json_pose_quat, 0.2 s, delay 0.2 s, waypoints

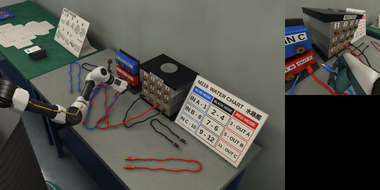R 496 -627 946, 48 -8 -87, -22 -98 -3, 0, tips 18 35 106, 19 55 108, 6 45 62, -10 43 56, -22 42 50. Base. Camera -837 -871 2010, 77 7 -64, 10 -99 1
{"arm": {"position": [0.496, -0.627, 0.946], "rotation": [0.014, 0.962, -0.109, 0.251], "gripper": 0.000, "thumb": [0.018, 0.035, 0.106], "index": [0.019, 0.055, 0.108], "middle": [0.006, 0.045, 0.062], "ring": [-0.010, 0.043, 0.056], "little": [-0.022, 0.042, 0.050]}, "base": [0.000, 0.000, 0.000]}

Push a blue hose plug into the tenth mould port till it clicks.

{"arm": {"position": [0.449, -0.709, 0.938], "rotation": [0.065, 0.933, -0.250, 0.252], "thumb": [0.018, 0.044, 0.102], "index": [0.020, 0.046, 0.103], "middle": [0.006, 0.045, 0.063], "ring": [-0.011, 0.043, 0.055], "little": [-0.021, 0.041, 0.051]}}
